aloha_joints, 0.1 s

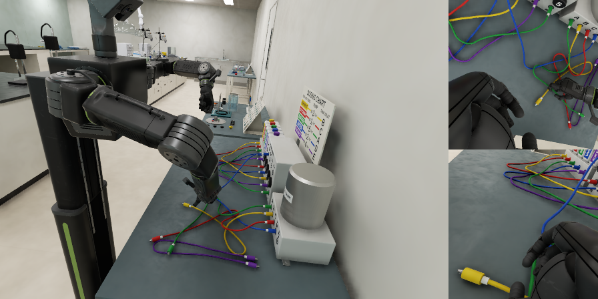R joints 84 19 -140 95 20 9 87, 360 12 46, -42 18 -89, 41 91 0, 11, tips 14 23 90, 15 56 92, 6 37 62, -8 34 55, -18 33 50. L joints 82 98 -78 129 126 -71 87, 328 247 366, -26 -91 -32, -43 -18 88, 11, tips 14 -23 91, 14 -56 92, 6 -37 62, -9 -33 55, -18 -33 50. Torso joints 872. Base. Camera 457 -748 628, -2 91 -41, 99 6 9
[1.437, 1.718, -1.366, 2.260, 2.192, -1.234, 1.518, 0.14, 0.014, -0.023, 0.091, 0.014, -0.056, 0.092, 0.006, -0.037, 0.062, -0.009, -0.033, 0.055, -0.018, -0.033, 0.050, 1.468, 0.325, -2.452, 1.662, 0.349, 0.151, 1.522, 0.14, 0.014, 0.023, 0.090, 0.015, 0.056, 0.092, 0.006, 0.037, 0.062, -0.008, 0.034, 0.055, -0.018, 0.033, 0.050, 0.872, 0.000, 0.000, 0.000]

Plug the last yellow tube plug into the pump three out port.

[1.437, 1.718, -1.367, 2.259, 2.192, -1.234, 1.518, 0.15, 0.014, -0.023, 0.091, 0.014, -0.057, 0.092, 0.006, -0.036, 0.062, -0.009, -0.034, 0.055, -0.018, -0.033, 0.050, 1.441, 0.322, -2.444, 1.650, 0.344, 0.140, 1.512, 0.14, 0.014, 0.023, 0.090, 0.014, 0.056, 0.092, 0.006, 0.037, 0.062, -0.008, 0.034, 0.055, -0.017, 0.033, 0.050, 0.872, 0.000, 0.000, -0.001]
